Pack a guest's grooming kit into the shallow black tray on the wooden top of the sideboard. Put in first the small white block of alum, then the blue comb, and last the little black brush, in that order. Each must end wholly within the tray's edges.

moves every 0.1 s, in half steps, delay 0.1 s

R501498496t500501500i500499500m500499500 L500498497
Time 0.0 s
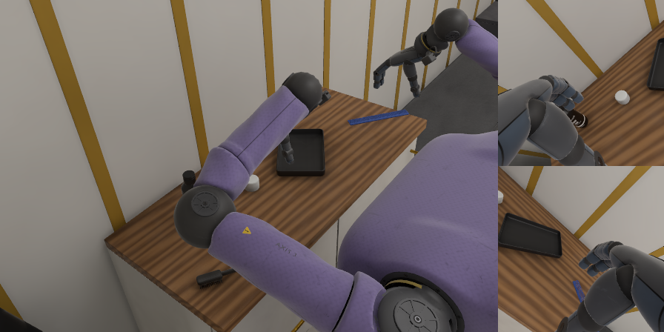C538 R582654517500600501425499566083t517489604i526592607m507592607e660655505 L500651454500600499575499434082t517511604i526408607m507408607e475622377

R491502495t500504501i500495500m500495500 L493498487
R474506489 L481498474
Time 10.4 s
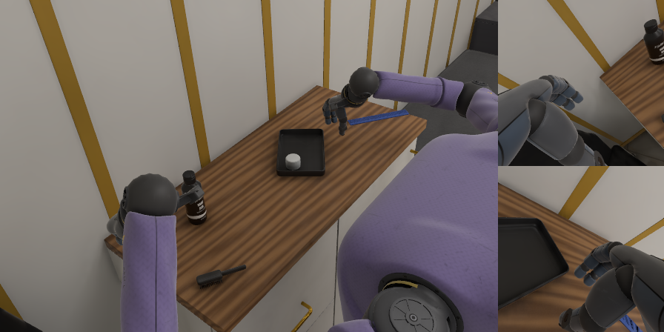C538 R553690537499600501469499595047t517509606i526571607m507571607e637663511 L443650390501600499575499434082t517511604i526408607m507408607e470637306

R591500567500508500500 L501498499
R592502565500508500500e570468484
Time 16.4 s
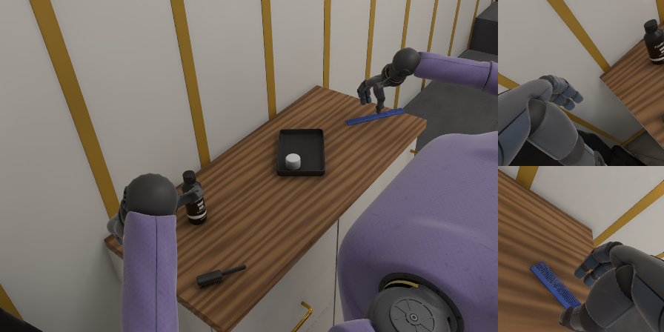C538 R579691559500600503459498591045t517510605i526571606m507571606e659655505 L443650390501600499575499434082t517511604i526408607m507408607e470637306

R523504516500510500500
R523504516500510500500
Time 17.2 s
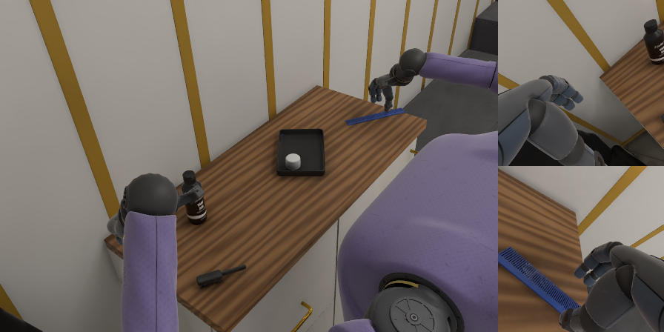C538 R587695566500600502471498596046t517510605i526571607m507571607e661654504 L443650390501600499575499434082t517511604i526408607m507408607e470637306

hold
hold
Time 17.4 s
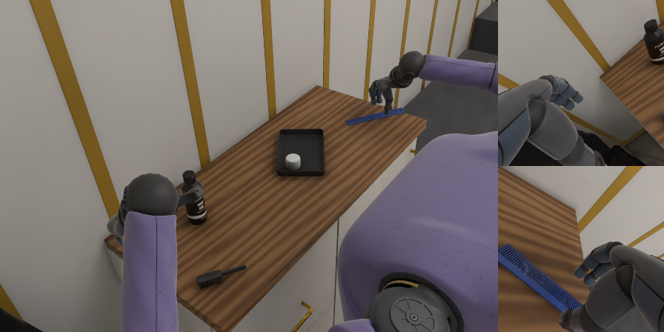C538 R587696566500600502472498596046t517510605i526571607m507571607e661654504 L443650390501600499575499434082t517511604i526408607m507408607e470637306

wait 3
R500496497
hold
hold
Rt500504500i500497500m500497500
R501502499t500506500i500495500m500495500
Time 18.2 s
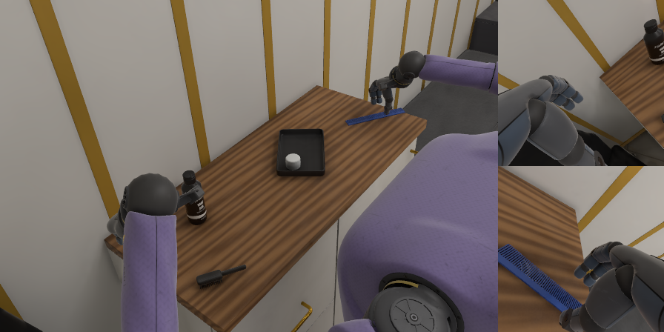C538 R587696566500600502472498596045t517510605i526570607m507570607e661654504 L443650390501600499575499434082t517511604i526408607m507408607e470637306

R501506496501502501500i500495500m500495500
R501508496501504501500t500505500i500495500m500495500
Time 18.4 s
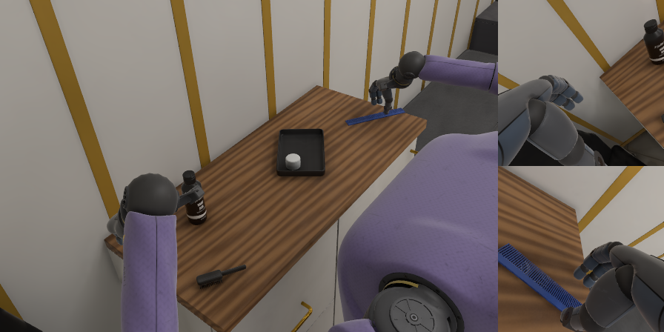C538 R587697565499600503472497596037t517514605i526567607m507567607e661654504 L443650390501600499575499434082t517511604i526408607m507408607e470637306

R501508496t500504500i500495500m500495500
R500510497499502501500
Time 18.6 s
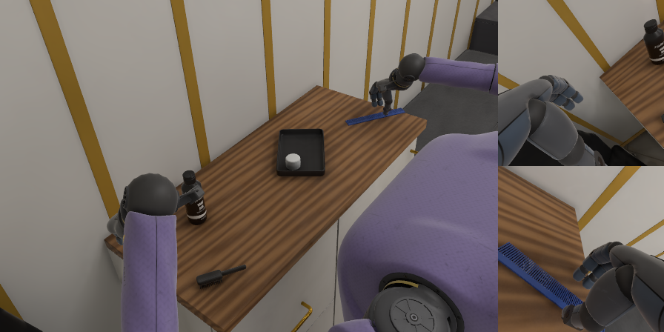C538 R587698565499600503474497596032t517516605i526564607m507564607e661655504 L443650390501600499575499434082t517511604i526408607m507408607e470637306

R501510499t500505500i500495499
R501510499500502500500t500501500i500499500
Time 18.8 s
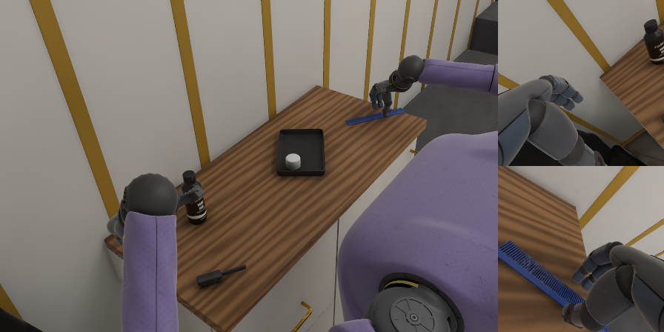C538 R587699565498600502474497597029t517518605i526562607m507562607e661655504 L443650390501600499575499434082t517511604i526408607m507408607e470637306

R501508499t500505499i500495498m500497499
R501508499t500499500i500501500m500501500
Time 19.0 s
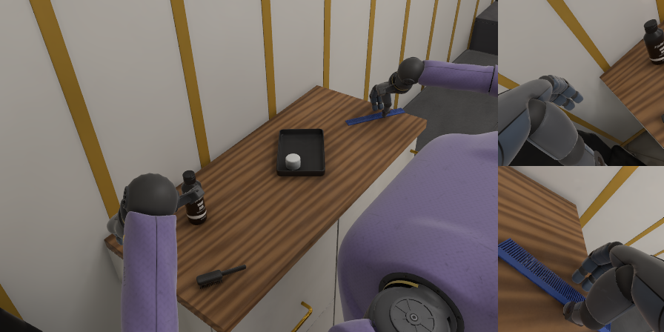C538 R587700565499600503475497597026t517519605i526561606m507561606e661655504 L443650390501600499575499434082t517511604i526408607m507408607e470637306

R503508497i500501500m500501500
R503508497
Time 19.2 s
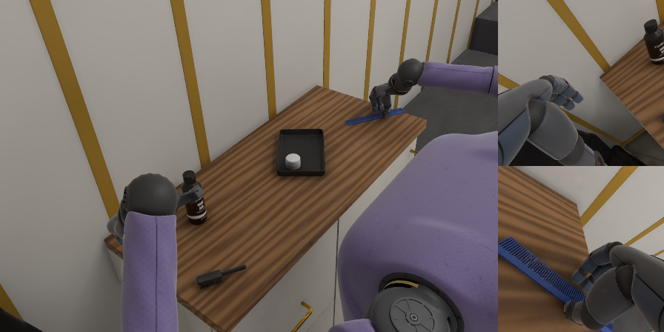C538 R587702565499600503475497597026t517519605i526561606m507561606e661656504 L443650390501600499575499434082t517511604i526408607m507408607e470637306

R501506499
R501498499
hold
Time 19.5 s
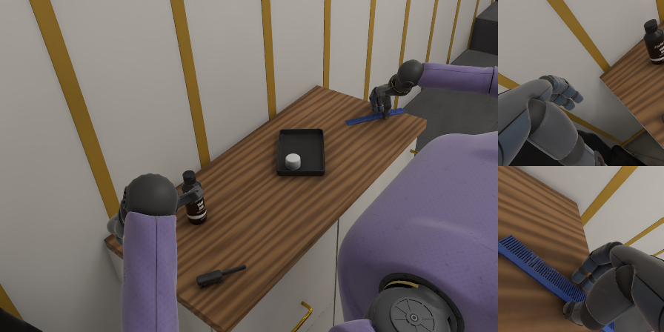C538 R587702565499600503475497597027t517519605i526562606m507562606e661656504 L443650389501600499575499434082t517511604i526408607m507408607e470637306

hold
hold
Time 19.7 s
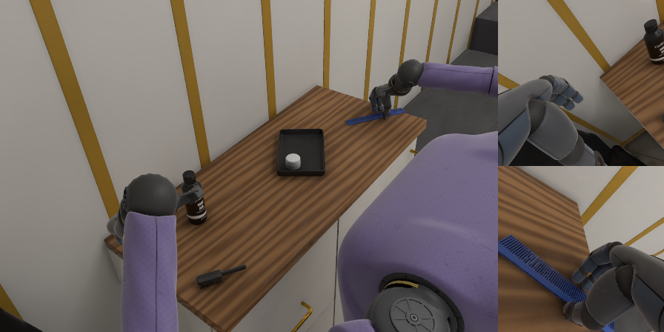C538 R587702565499600502475497597027t517519605i526562606m507562606e661656504 L443650390501600499575499434082t517511604i526408607m507408607e470637306

hold
Rt499499501
Rt500504500i500495500m500495500
R501498499
R501498501t500505500i500495500m500495500
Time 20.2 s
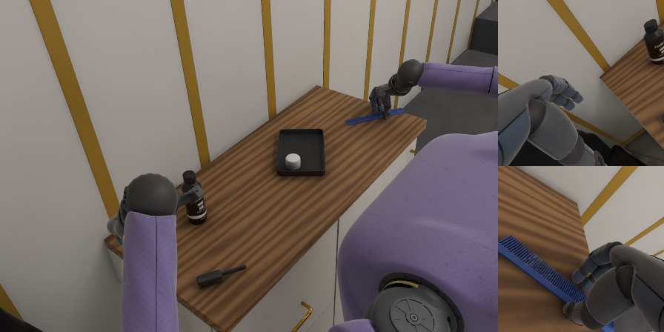C538 R587701565499600502475497597025t517520606i526560606m507560606e661656504 L443650390501600499575499434082t517511604i526408607m507408607e470637306

Ri500495500m500495500
Rt500499500i500495500m500501500
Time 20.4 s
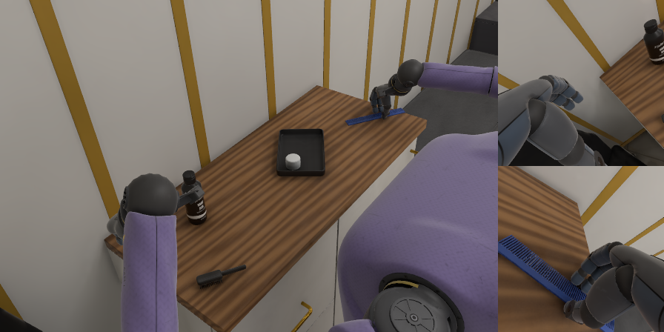C538 R587701565499600502475497597021t517521606i526557607m507557607e660656504 L443650390501600499575499434082t517511604i526408607m507408607e470637306

Rt500501500i500499500m500499500
Rt500507498i500497498m500499499
Rt500508498
Rt500508498i500496498m500498499
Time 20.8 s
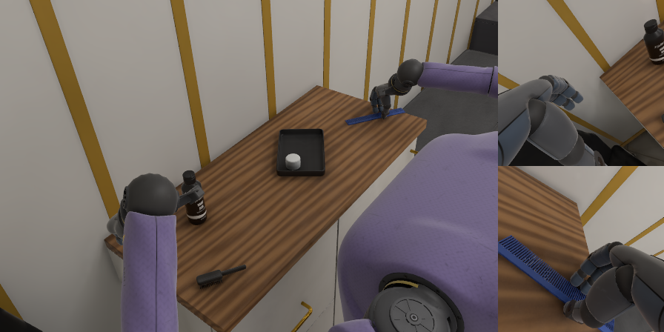C538 R587701566499600503475497597018t517522606i526556606m507556606e660656504 L443650390501600499575499434082t517511604i526408607m507408607e470637306

Rt500506499i500496499m500498500
Rt500505499i500496499
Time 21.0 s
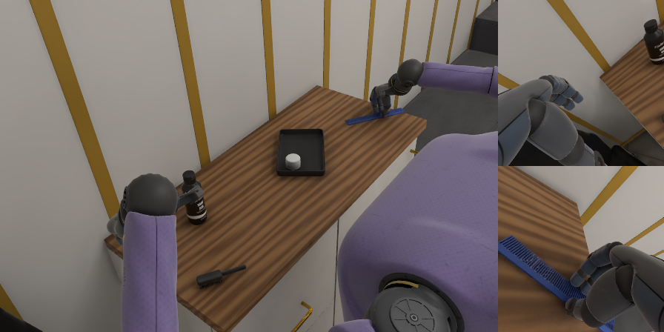C538 R587701566499600503475497597012t517527604i526554605m507554605e660656504 L443650390501600499575499434082t517511604i526408607m507408607e470637306

Rt501505499i500496499m500499500
Rt501506499i500495499m500499500
R500492497t501507498i500495498
R500474497t501508498i500494498m500498500
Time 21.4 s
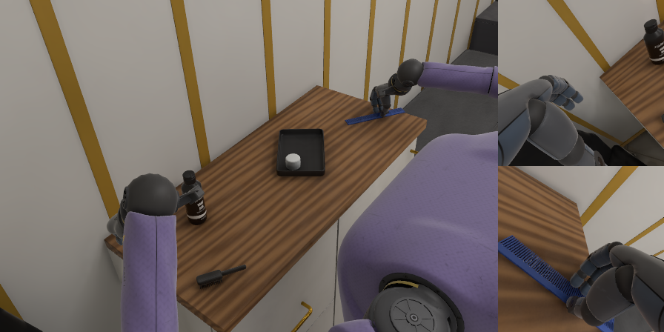C538 R587701566499600503475497597011t517527605i526554606m507554606e660656504 L443650390501600499575499434082t517511604i526408607m507408607e470637306

R490454490500494500500t501509497
R470440477500482500500t501510497i500493497m500497499
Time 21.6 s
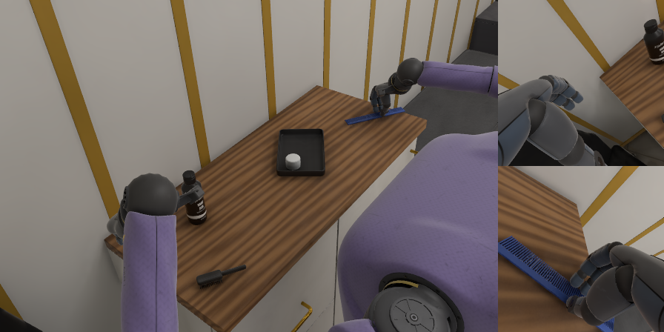C538 R587698565499600502474497597011t517527605i526554606m507554606e660655505 L443650390501600499575499434082t517511604i526408607m507408607e470637306

R451446465501472499500i500492497
R441466458501466499500t501511496
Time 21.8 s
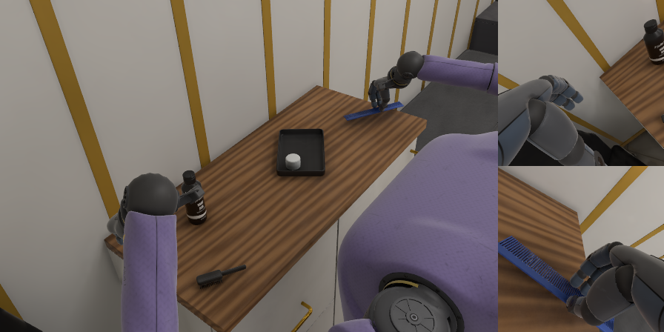C538 R583692562499600502466497594011t517527605i526554606m507554606e658655506 L443650390501600499575499434082t517511604i526408607m507408607e470637306

R436484454501464499500t501512496i500491496m500496498
R438492455501462499500t501513496i500490496
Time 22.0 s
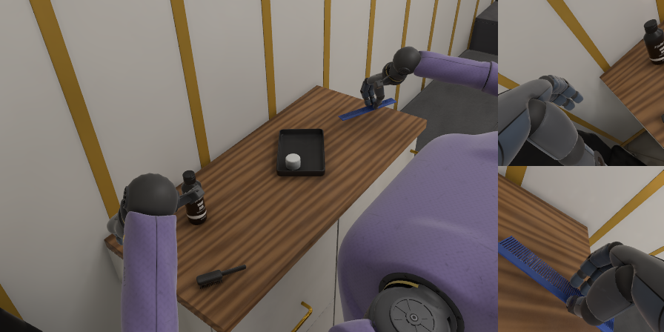C538 R576690558499600503454497589011t517527605i526554606m507554606e656657507 L443650390501600499575499434082t517511604i526408607m507408607e470637306

R444494458500462500500t501514495m500495498
R445496459500464500500t501515494i500489495
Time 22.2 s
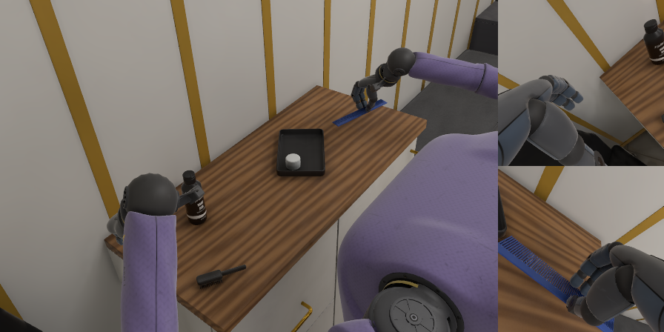C538 R569689553500600503442497582011t517527605i526554606m507554606e653658508 L443650390501600499575499434082t517511604i526408607m507408607e470637306

R445496459501464499500t502516494m500495498
R445496459501462499500t502517494i500488495m500494498
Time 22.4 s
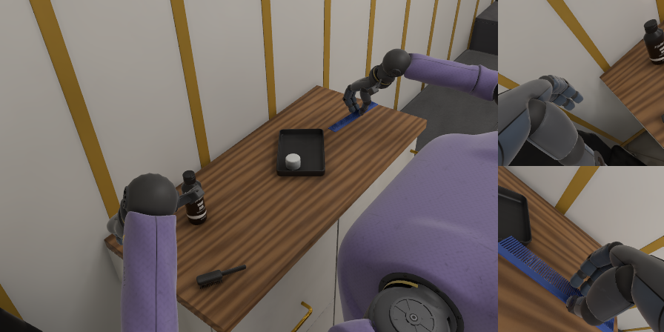C538 R563689549500600503432498573011t517527605i526554606m507554606e649660509 L443650390501600499575499434082t517511604i526408607m507408607e470637306

R446496461501464501500t502518493i500487494
R448496462501464501500
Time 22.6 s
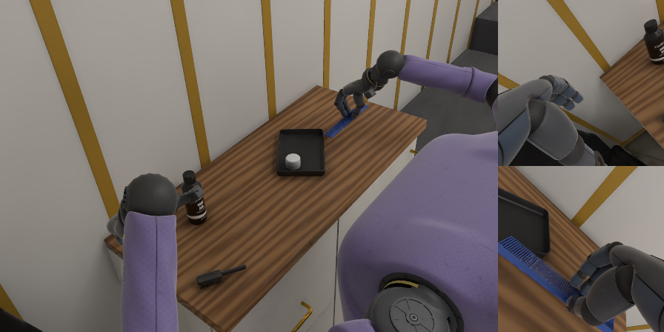C538 R557689545500600504422498563011t517527605i526554606m507554606e646661510 L443650390501600499575499434082t517511604i526408607m507408607e470637306

R446496461501464499500t502520492i500486493m500493497e458508510
R445496459501464499500
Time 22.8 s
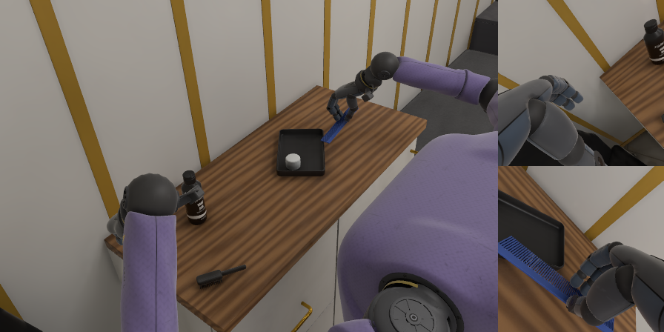C538 R553689542499600504416497555011t517527605i526554606m507554606e644662510 L443650390501600499575499434082t517511604i526408607m507408607e470637306

R442494459501462501500t502522491i500485493
R441496458501462501500
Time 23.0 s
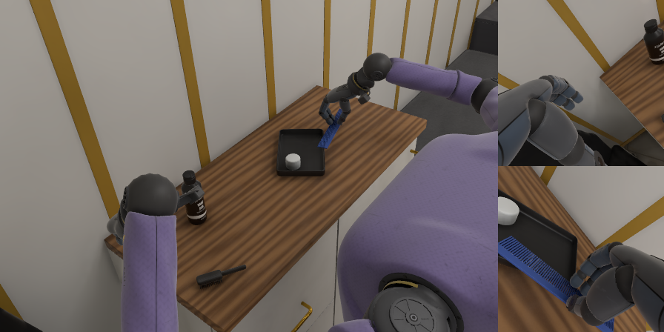C538 R546689538500600505410498543011t517527605i526553606m507553606e639663511 L443650390501600499575499434082t517511604i526408607m507408607e470637306

R441498455501464501500t503524490i500484492m500492497
R439502454503468500500
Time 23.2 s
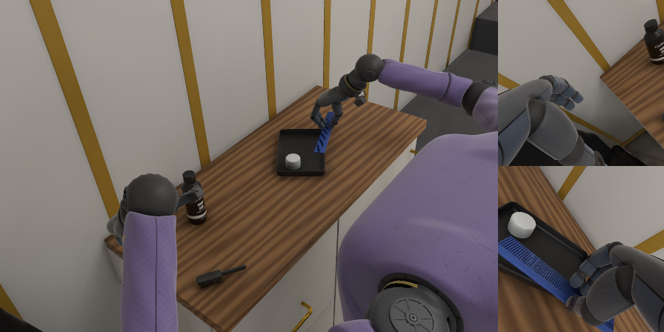C538 R538689532498600505404497526011t517527605i526553606m507553606e630665512 L443650390501600499575499434082t517511604i526408607m507408607e470637306

R449508463501474499500t503525488i500483491
R470520477500482500500
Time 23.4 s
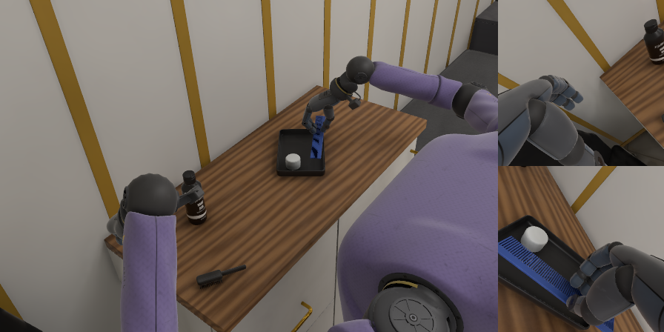C538 R531689528498600506401497515011t517527605i526553606m507553606e625666512 L443650390501600499575499434082t517511604i526408607m507408607e470637306

R490520490500490500500t503527487i500482490m500491496
R500510497
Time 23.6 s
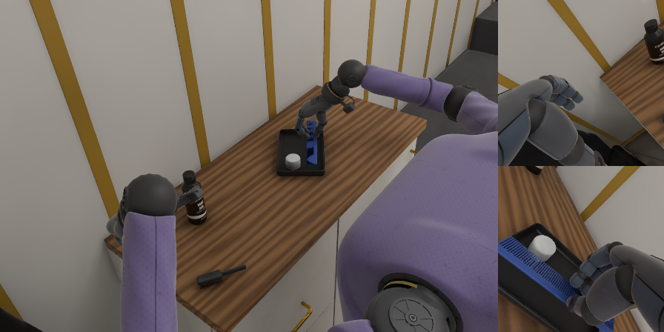C538 R529692526498600505400498509010t517527605i526554606m507554606e623667511 L443650390501600499575499434082t517511604i526408607m507408607e470637306

R501500499
hold
